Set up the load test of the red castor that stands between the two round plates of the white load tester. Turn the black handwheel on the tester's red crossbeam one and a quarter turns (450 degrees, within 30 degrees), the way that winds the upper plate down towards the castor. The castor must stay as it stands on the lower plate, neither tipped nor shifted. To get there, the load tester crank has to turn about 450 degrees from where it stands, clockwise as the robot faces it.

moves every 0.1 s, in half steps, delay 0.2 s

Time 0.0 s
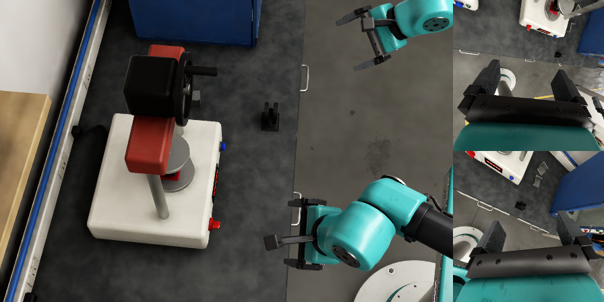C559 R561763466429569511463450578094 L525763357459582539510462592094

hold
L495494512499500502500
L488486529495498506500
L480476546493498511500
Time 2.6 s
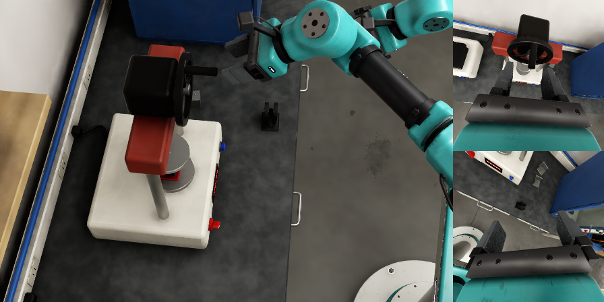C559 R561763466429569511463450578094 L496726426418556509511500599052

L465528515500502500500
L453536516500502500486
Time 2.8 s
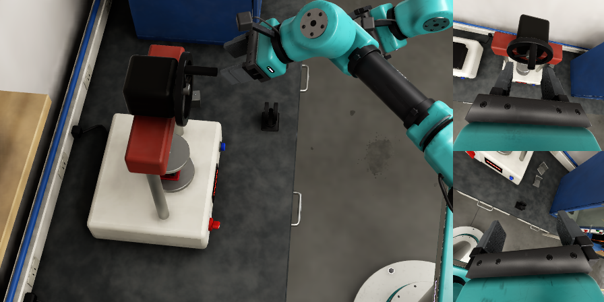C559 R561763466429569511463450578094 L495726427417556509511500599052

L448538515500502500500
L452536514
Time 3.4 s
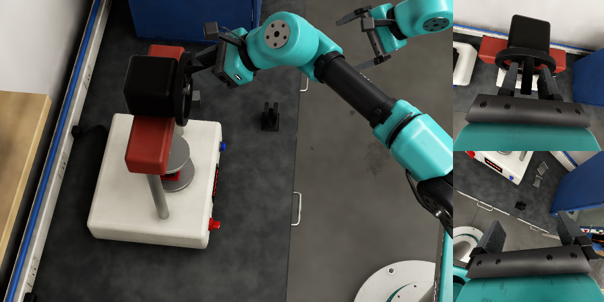C559 R561763466429569511463450578094 L481737431418556510512500599038

hold
L501502502500500500462
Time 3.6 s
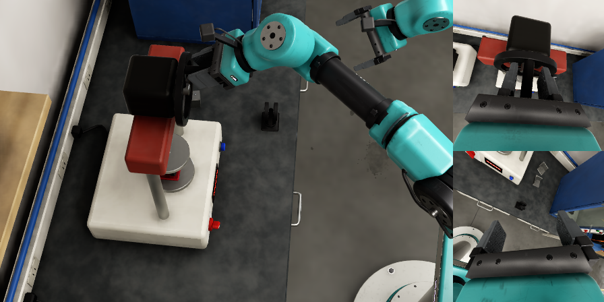C559 R561763466429569511463450578094 L480738431418556510512500599038

hold
L500500500
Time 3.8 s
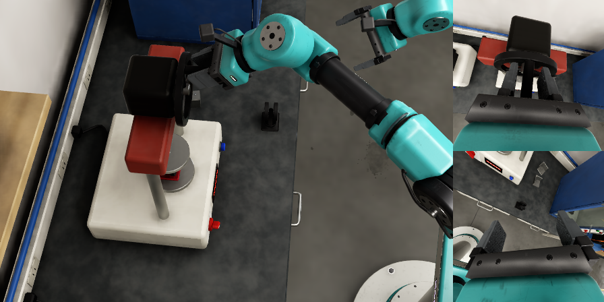C559 R561763466429569511463450578094 L479738431418556510512500599038

hold
hold
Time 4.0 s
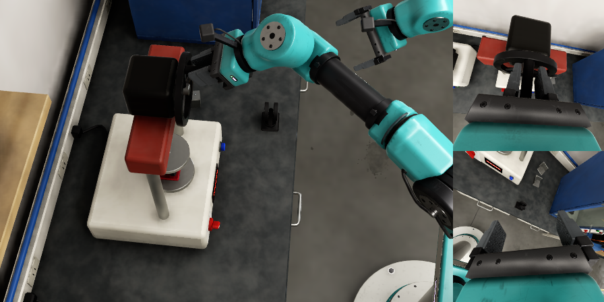C559 R561763466429569511463450578094 L479738431418556510512500599023

hold
hold
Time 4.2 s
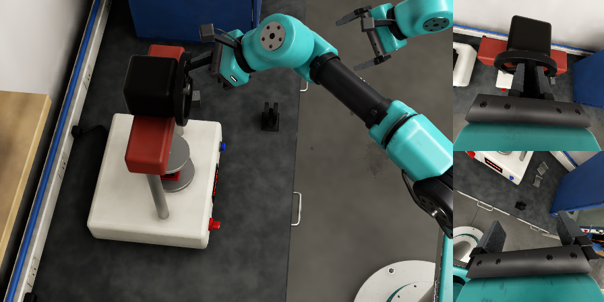C559 R561763466429569511463450578094 L479738431418556510512500599018

hold
L502500514
L504502528
L506510546
L506522555
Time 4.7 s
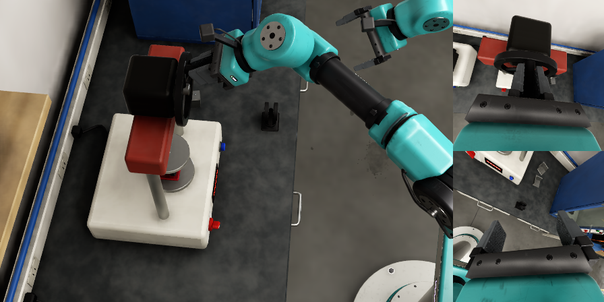C559 R561763466429569511463450578094 L479738432418556510512500599018

L507536558
L507548552
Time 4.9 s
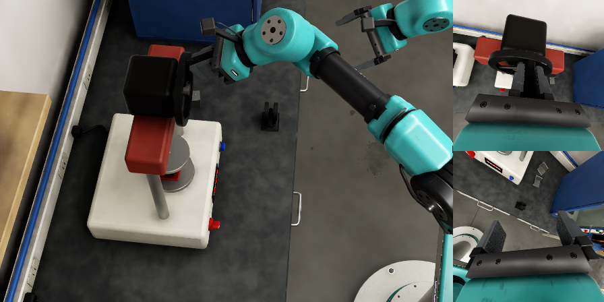C559 R561763466429569511463450578094 L480738436418556509512501599017

L506558542
L505564530
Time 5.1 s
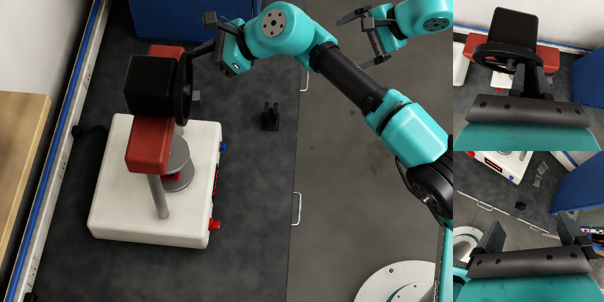C559 R561763466429569511463450578094 L481741441418556509512501599017

L502568514
L501574502
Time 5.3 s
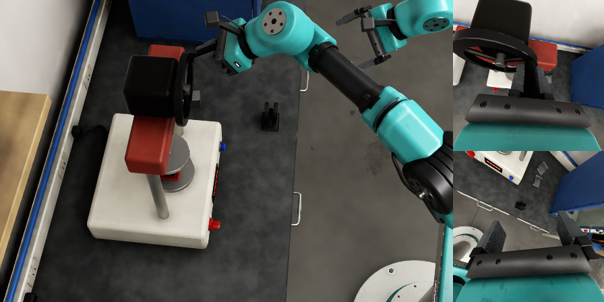C559 R561763466429569511463450578094 L481747446417556509512501599017

L500570485
L498564471
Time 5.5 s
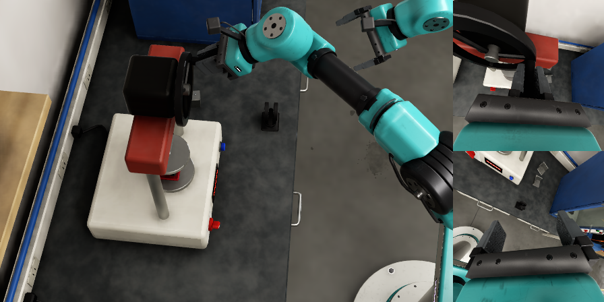C559 R561763466429569511463450578094 L481754448417555509512501599018

L498558457
L496546445
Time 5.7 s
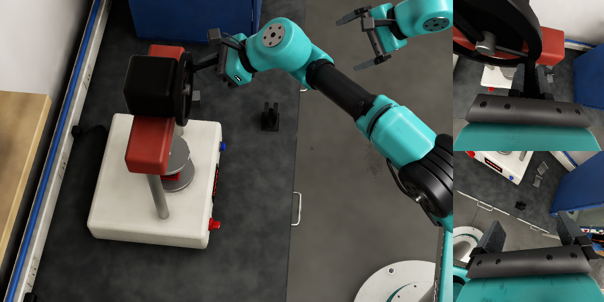C559 R561763466429569511463450578094 L481761447417555510512500599018

L495528435
R500500500 L493512427
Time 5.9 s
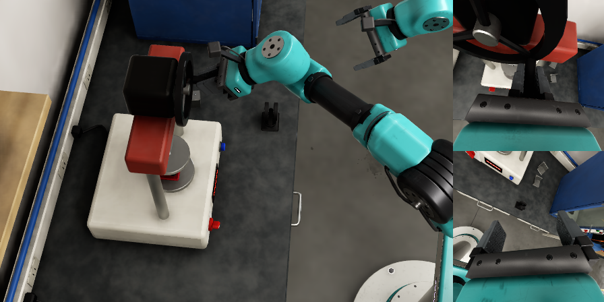C559 R561763466429569511463450578094 L481767443417555509512501599018

L492494423
L493480427
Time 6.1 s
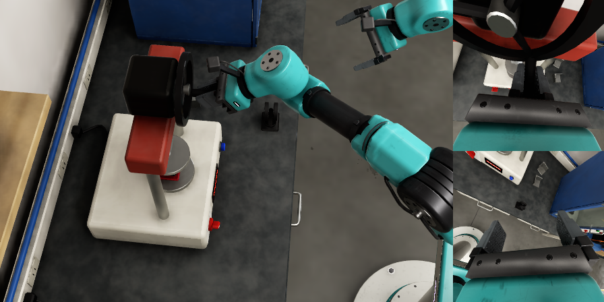C559 R561763466429569511463450578094 L480772438417555509512501599017

L493464433
L493454442
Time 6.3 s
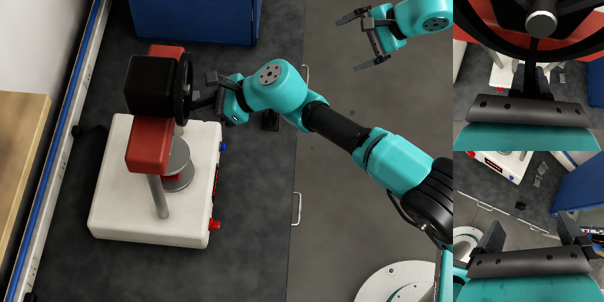C559 R561763466429569511463450578094 L479772430417556509512501599017

R499500498 L494446452
L495440462
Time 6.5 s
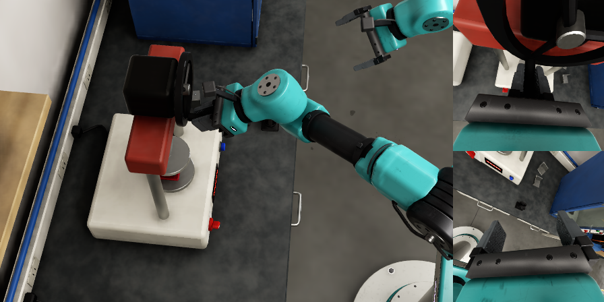C559 R561763466429569511463450578094 L478770425417556509512501599018

R500500500 L497434476
L499430490
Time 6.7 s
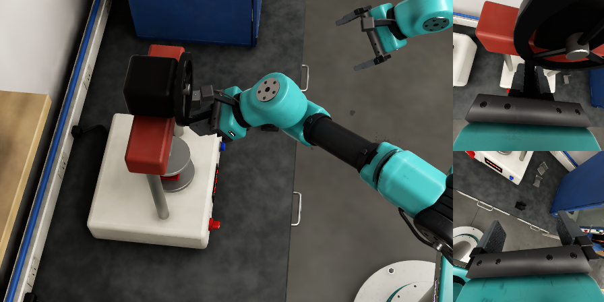C559 R561763466429569511463450578094 L478766419418556509512500599017

L500428506
L502430520
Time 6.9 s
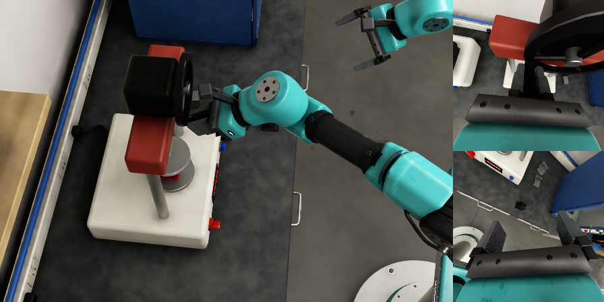C559 R561763466429569511463450578094 L477758415418556509512501599017

L504438534
L504446549
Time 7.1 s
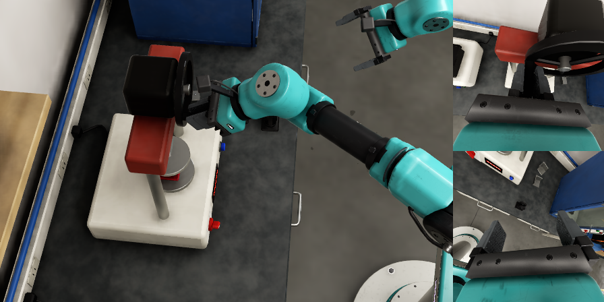C559 R561763466429569511463450578094 L477751415418556510512501599017

R500500500 L506460563
L507474573
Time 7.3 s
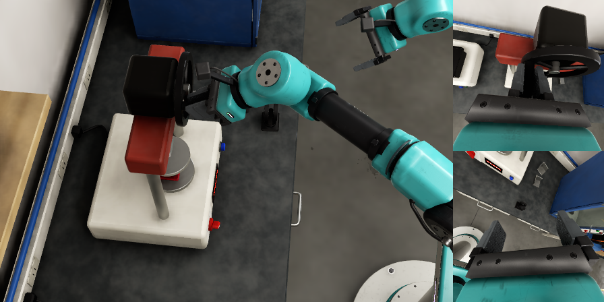C559 R561763466429569511463450578094 L478744417418557509512501599017

L509494579
L509512579
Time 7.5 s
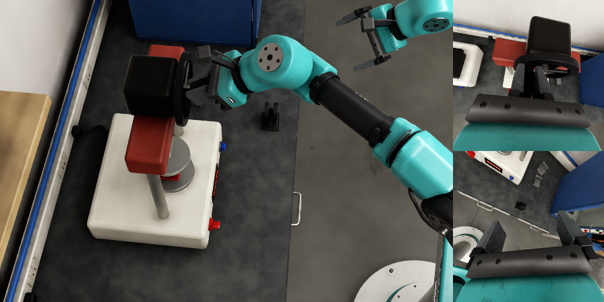C559 R561763466429569511463450578094 L478739422418556509512501599017

L508528575
L507540571
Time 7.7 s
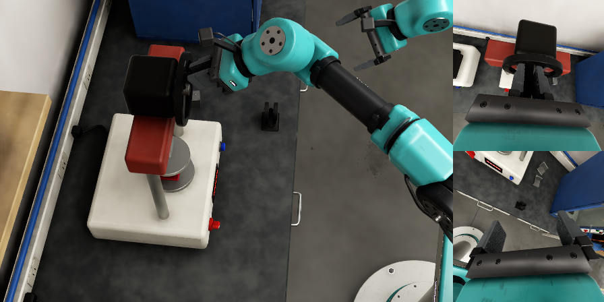C559 R561763466429569512463450578094 L479736429417556509512501599017

R501500502 L506552561
R501500502 L505558551
